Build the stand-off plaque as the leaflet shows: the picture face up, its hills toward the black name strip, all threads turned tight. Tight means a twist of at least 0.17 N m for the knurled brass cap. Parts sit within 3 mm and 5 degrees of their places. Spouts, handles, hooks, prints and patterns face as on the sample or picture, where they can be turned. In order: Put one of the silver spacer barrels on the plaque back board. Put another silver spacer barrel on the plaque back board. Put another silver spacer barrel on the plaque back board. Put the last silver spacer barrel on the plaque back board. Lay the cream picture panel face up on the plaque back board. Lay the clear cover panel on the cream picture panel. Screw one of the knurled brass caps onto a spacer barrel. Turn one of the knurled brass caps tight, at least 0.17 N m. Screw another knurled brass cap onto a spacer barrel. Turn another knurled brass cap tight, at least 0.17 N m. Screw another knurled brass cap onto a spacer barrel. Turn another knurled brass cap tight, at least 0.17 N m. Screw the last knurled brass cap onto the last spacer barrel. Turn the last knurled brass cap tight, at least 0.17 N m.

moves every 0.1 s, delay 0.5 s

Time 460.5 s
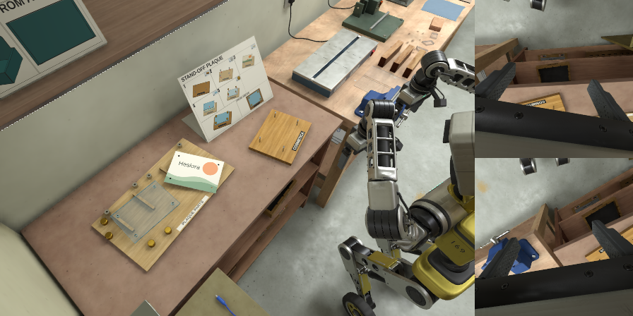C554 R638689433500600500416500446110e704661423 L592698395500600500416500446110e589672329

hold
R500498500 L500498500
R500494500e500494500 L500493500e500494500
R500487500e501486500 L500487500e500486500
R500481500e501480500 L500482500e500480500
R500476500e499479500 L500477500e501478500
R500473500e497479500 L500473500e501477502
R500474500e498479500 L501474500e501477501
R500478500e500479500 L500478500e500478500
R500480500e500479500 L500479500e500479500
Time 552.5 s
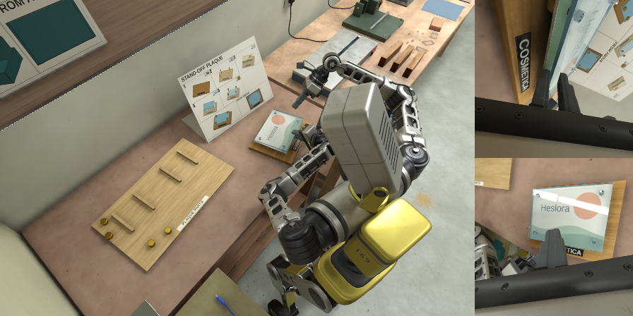C554 R553716471447581475514537592000e646691458 L557742459454556569446421528013e528735379

L507499496
L509495493
L506487488500505500500
L500479485500510500500
L494476485500512500500e477498498
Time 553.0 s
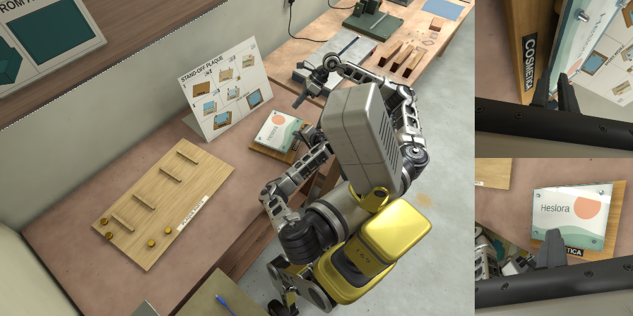C554 R553716471447581475514537592000e646691458 L557743458456559568443423529013e529736379

L494478487500511500500e478496498
L496487491
L498495497500502500500
hold
hold
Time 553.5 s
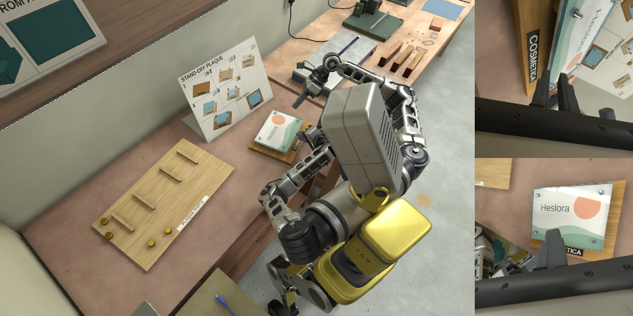C554 R553716471447581475514537592000e646691458 L560738453461558571445423533013e527736378

R501499500500500500510 L486498501499501510507
R502499501 L471495501499503520514
R501498501 L461493501498504525500
R501498501500500500505 L459492501498505527508
R502498501 L458491502498505528500
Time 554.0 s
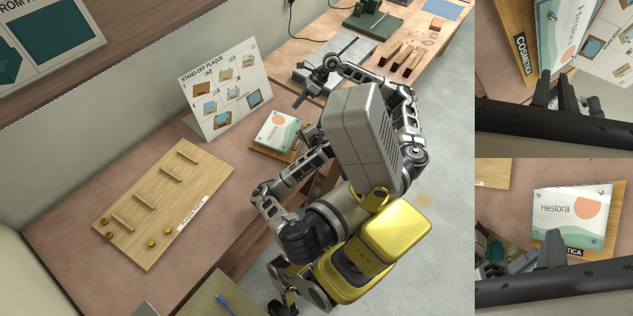C554 R553716471447581475514537592000e646691458 L558731450469559575449423538013e521735377

R502498501500500500504 L458491502498504528507
R502498501 L459492500497504528500
R502498502500500500505 L458492498497504527500
L453493495497503525500
R502498501500500500504 L447495492497501522500
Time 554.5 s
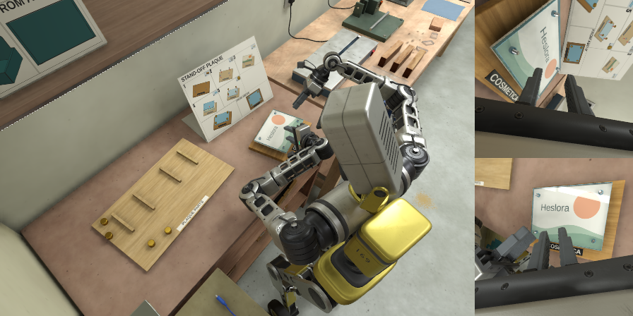C554 R554715472447581475514537592015e646691458 L546729450456549575474413542035e509730377

L444496490497500521500e463481470
R502498501500500500504 L445497488496500521500e465480467
L445498486496500518500e469482464
R501499501500500500504 L446500483496499515500e473484462
R501498501 L447502480495498510500
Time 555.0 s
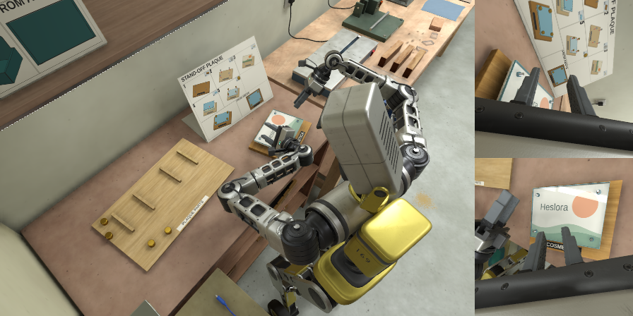C554 R555714472447581475513537592024e647690458 L520725449442525578527416547042e491720370

R502498501500500500504 L448503478495497507500
R502499501 L448504477495496505500
R502499501 L448504476494496505500
R502498502 L449505474493496502500
R503497502 L450506472493495499500e493485463
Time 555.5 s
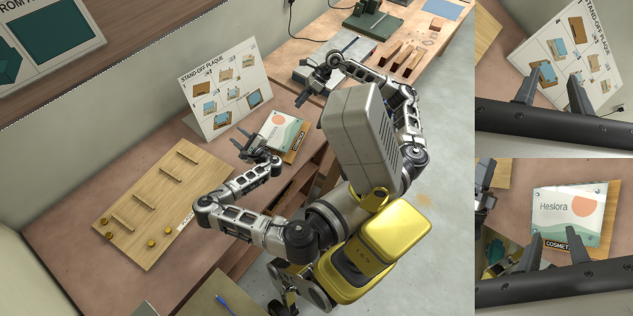C554 R555713473447581475513537592036e647690458 L491723442436509576554434553042e473710352

R503497502 L451506471493494496500e495484464
R504497502500500500503 L451506470492494495500e498486465
R504496502 L452506469491494495500e500487467
R504496502 L453507468491494494500e501486468
R504496503 L454507466490493492500
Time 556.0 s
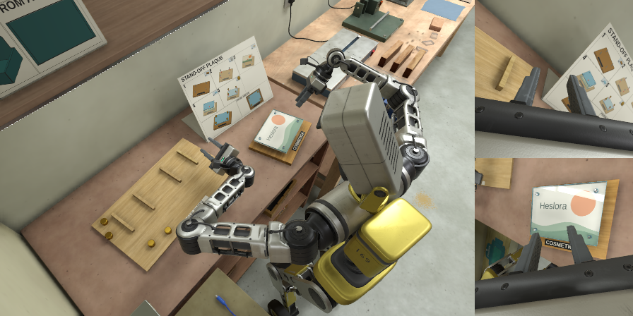C554 R556712473447581475513537592040e648690458 L463725429431511571556446563042e465704329

R504496503 L455506465488493490500
R504496502 L455505464488493488500
R504497502 L456506463487493488500
R503497503 L457506462487492488500
R503497503 L458505461487492487500
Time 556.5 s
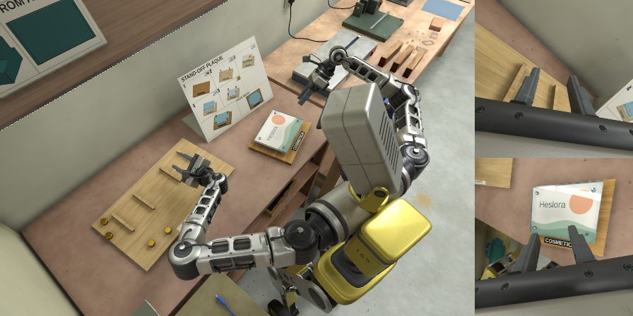C554 R558711474447581475513537592043e648689457 L440728415425525562546451574042e464696311

R503497502 L458503460485492486500
R503497502 L460502459483492485500
R503497502 L461502459482491485500
R503497502 L462503460483491485500e495492525
R503497502 L463508466485493486500e495493531
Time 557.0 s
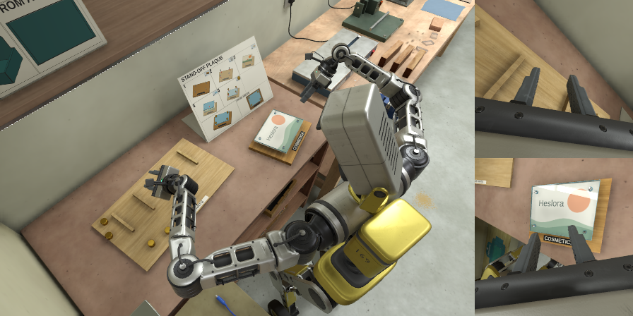C554 R560708476447581475513537592043e649689457 L413732393427554541524463590042e466691300

R503497502 L464514472488494489500
R503498502 L468519481492496494500
R503497502 L474521490
L485515496
hold
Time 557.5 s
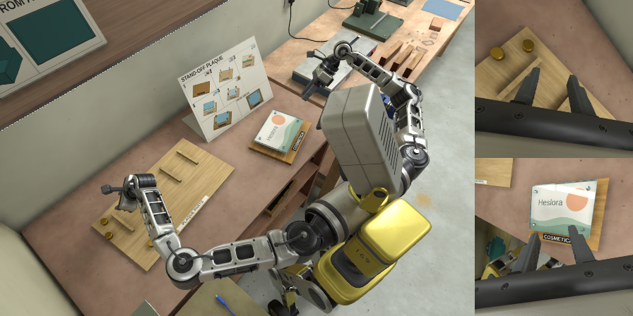C554 R562707477447581475513537592043e650688457 L392733371441580511502488599042e465688306

L499500500
hold
L499501499500500500491
L498508499
L498516498
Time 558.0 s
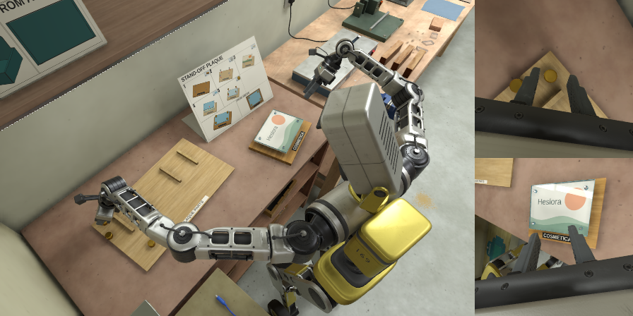C554 R563705478447581475513537592043e650687457 L377742363450587498496500600042e463690321

R500500500 L499520499
L499518500
L500512500
hold
hold
